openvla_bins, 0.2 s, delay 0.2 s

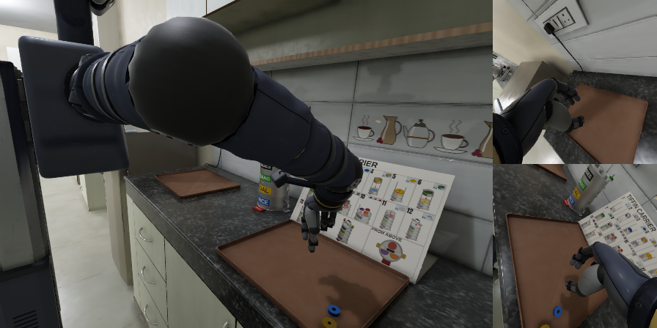R 147 176 571, -4 97 24, 12 -23 97, 31, tips 15 24 124, 24 70 125, 6 70 125, -10 40 66, -22 40 59. L -200 -191 1233, -4 97 24, -4 23 -97, 31, tips 14 -23 124, 24 -70 125, 6 -70 125, -10 -40 66, -22 -39 60. Base. Camera 426, 4 -97 -23

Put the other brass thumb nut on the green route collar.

132 154 103 128 122 125 80 128 128 128 128 128 128 128 128 128 128 128 128 128 128 128 128 128 128 128 128 128 82 128 128 128 128 128 128 128 128 128 128 128 128 128 128 128 128 128 128
